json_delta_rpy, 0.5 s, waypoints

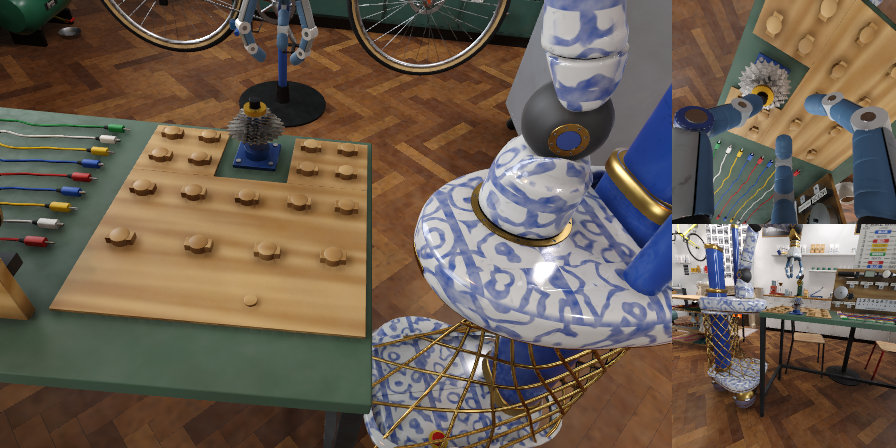R 436 -208 1086, 0 0 -100, 19 98 0, 45, tips 0 -31 147, 26 15 147, -26 15 147. Base. Camera 462 483 1401, -15 -69 -71, -99 13 8

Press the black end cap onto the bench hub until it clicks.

{"done": true}
